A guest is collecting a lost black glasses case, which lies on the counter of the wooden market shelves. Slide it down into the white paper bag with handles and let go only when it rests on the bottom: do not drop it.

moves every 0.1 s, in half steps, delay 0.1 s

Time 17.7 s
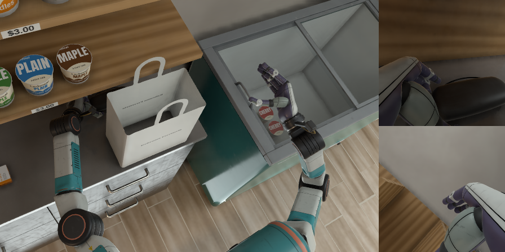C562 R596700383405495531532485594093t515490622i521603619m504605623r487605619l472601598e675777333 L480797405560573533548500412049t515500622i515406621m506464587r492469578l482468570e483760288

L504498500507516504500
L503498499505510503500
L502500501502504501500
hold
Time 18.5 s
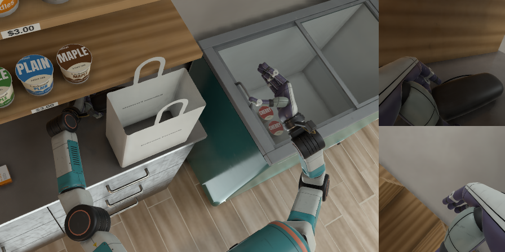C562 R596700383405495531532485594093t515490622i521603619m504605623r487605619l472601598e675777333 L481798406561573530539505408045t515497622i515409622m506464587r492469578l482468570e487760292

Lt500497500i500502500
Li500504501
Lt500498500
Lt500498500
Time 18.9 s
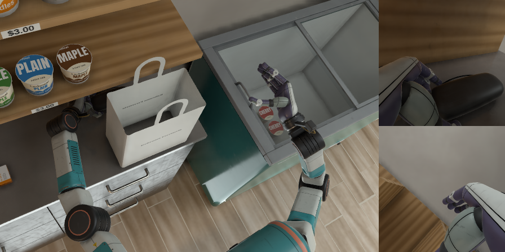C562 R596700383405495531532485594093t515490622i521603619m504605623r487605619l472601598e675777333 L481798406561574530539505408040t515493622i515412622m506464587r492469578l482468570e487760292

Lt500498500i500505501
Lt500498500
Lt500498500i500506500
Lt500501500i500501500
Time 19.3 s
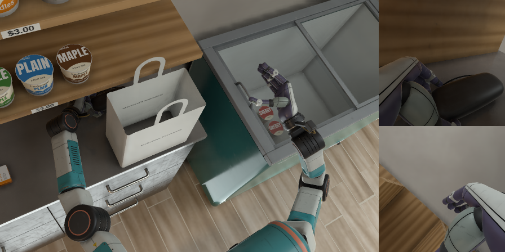C562 R596700383405495531532485594093t515490622i521603619m504605623r487605619l472601598e675777333 L481797406561574530539505408037t515492622i515415623m506464587r492469578l482468570e487760292

Lt500497500i500504500m500501497r500501498l501500499
Lm500502496r500501496l501501497
L501496498t500494500i500507501m500502496l501501496
L498488496502500497500t500494499m500501496r500501496l501501496
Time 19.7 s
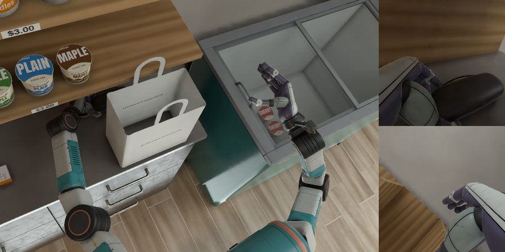C562 R596700383405495531532485594093t515490622i521603619m504605623r487605619l472601598e675777333 L481797406561573530539505408035t515492622i515416623m506465584r492469576l482468568e487760292

L495478492502500492500m500501497r500501496
L496466491505502487500m500500497r500501496l501500498
L498456492507502483500m500500497
L502456492507502483500t500496500r500500497
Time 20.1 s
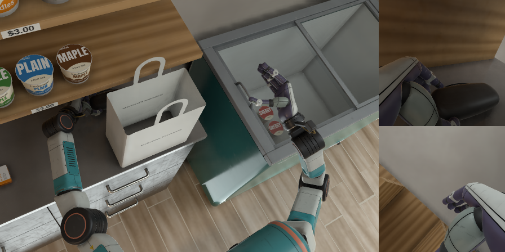C562 R596700383405495531532485594093t515490622i521603619m504605623r487605619l472601598e675777333 L480792404566568532539505408031t515489622i515419623m506466580r492470572l483469564e485760290

L506454494507500483500t500497500e481496484
L514458496508500482500e484500488
L519460500508502482500
L524464503507502481500
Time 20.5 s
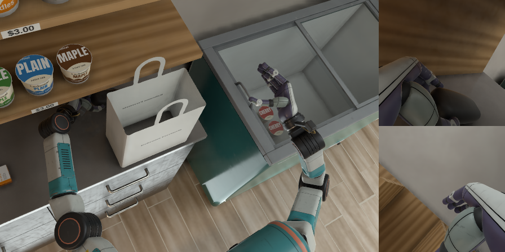C562 R596700383405495531532485594093t515490622i521603619m504605623r487605619l472601598e675777333 L483782404575557535539506408031t514489622i515419623m506466578r492470571l483469563e481759287

L527466505506502482500
L525474505505500487500
L519484504504500489500
L509492501
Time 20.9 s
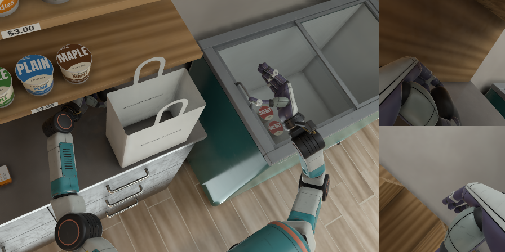C562 R596700383405495531532485594093t515490622i521603619m504605623r487605619l472601598e675777333 L488775405581546537539505408031t514489622i515419623m506466578r492470571l483469563e481761287

hold
L500498500
hold
hold
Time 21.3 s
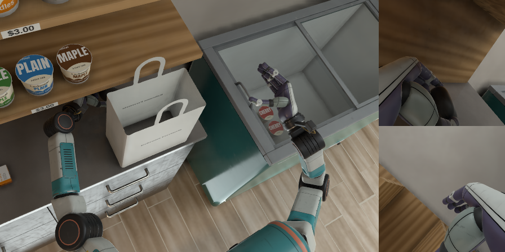C562 R596700383405495531532485594093t515490622i521603619m504605623r487605619l472601598e675777333 L489775405582544537539505408031t514488622i515419623m506466578r492470571l483469563e482761287

L512492503496500511500t501495500i500506500r500500499
L519486504493498519500t502488498i501513499r500500498l501500500
L500488493496496514500t503481497i502520498m500501497r500500496l501500498
L473494475497496505500t502479496i502520498m500501496r500501496l501500497
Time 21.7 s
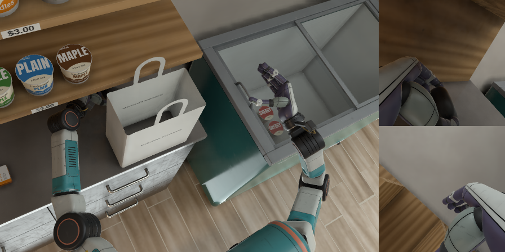C562 R596700383405495531532485594093t515490622i521603619m504605623r487605619l472601598e675777333 L491773406577552536539505408029t515488622i515420623m506466578r492470571l483469563e481759287

L451496457499494502500t502477496i502522497m500501496r500501496l501500497
L443494447500492500500t501478496i502522497m500501496r500501496l501500497e451500441
L440494441500490500500t501482496i502519496m500501496r500500496
L442496438500490500500t500491498i501510498m500500496l500500498
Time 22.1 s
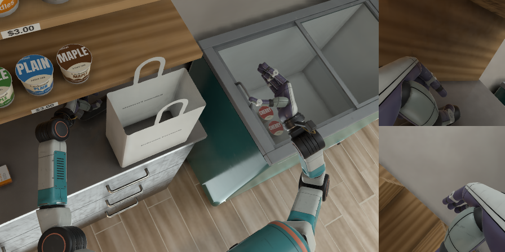C562 R596700383405495531532485594093t515490622i521603619m504605623r487605619l472601598e675777333 L480772396574554540544505410000t517468619i517441621m507467573r492471566l483469559e472759277

L452498444500490500500t498512504i498486503m500496514r499497512l499498512
L474498469t498510504i497486503
Lt499506503i498490502
L502500501t499495501i499500500l500499504
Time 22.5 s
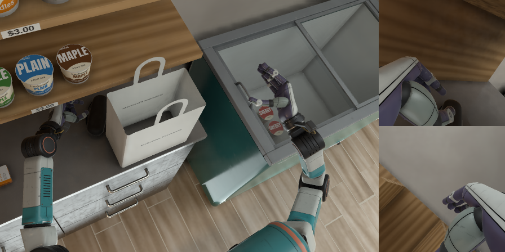C562 R596700383405495531532485594093t515490622i521603619m504605623r487605619l472601598e675777333 L472772387572554544549505413009t515473622i515433623m507465584r492469576l482468568e465759265

Lt500493500i500501500
Lt500493500i500501500
Lt500495500i500501500
Lt500496500
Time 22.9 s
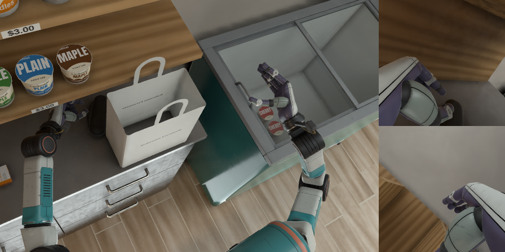C562 R596700383405495531532485594093t515490622i521603619m504605623r487605619l472601598e675777333 L472772387572554544549505413002t515466622i515434623m507464586r492468578l482467570e465760265

Lt500497500i500501500
Lt500496500i500502500
Lt500496500
Lt500496500i501502500
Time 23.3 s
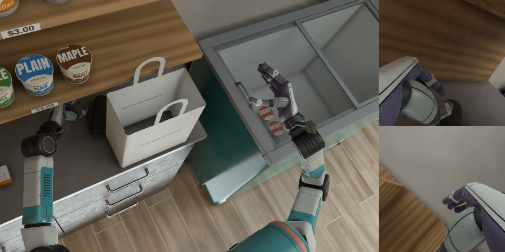C562 R596700383405495531532485594093t515490622i521603619m504605623r487605619l472601598e675777333 L472772387572554544549505413000t515462622i515436623m507464586r492468578l482467570e465760265

Lt500496500i501504499
Lt500496500i501505499
Lt500496499i500503499
Li499496500
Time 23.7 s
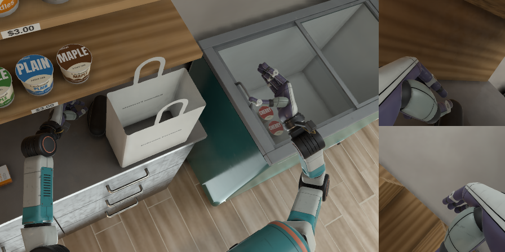C562 R596700383405495531532485594093t515490622i521603619m504605623r487605619l472601598e675777333 L472772387572554544549505413000t516460623i516440622m507463587r492468578l482467570e465760265

Lt499496499i499495501m500501500
Li499495501
Li499497501
Li500501500
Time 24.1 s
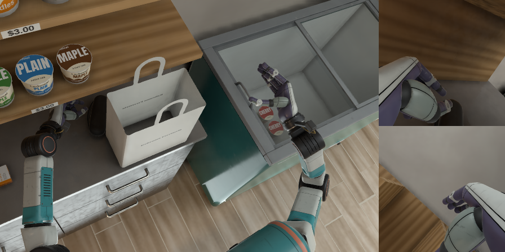C562 R596700383405495531532485594093t515490622i521603619m504605623r487605619l472601598e675777333 L472772387572554544549505413000t516460623i515435622m506463587r492468578l482467570e465760265

hold
Li500504499
Li501505499
Li500502500
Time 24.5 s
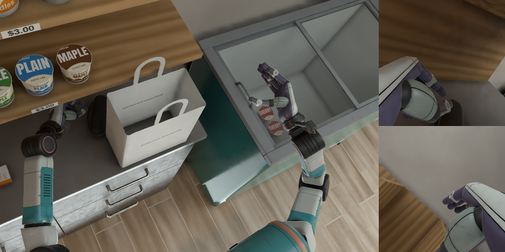C562 R596700383405495531532485594093t515490622i521603619m504605623r487605619l472601598e675777333 L472772387572554544549505413000t516460623i516438622m506463587r492468578l482467570e465760265

Li500497501
Lt499498499i499497501
Li500501500
Li501504499
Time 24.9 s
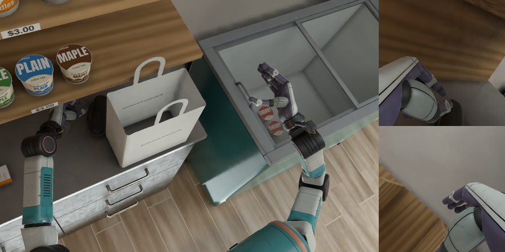C562 R596700383405495531532485594093t515490622i521603619m504605623r487605619l472601598e675777333 L472772387572554544549505413000t515460623i516437622m506463587r492468578l482467570e465760265

Lt500498499i501505499
Lt500499499
Li499496501
hold
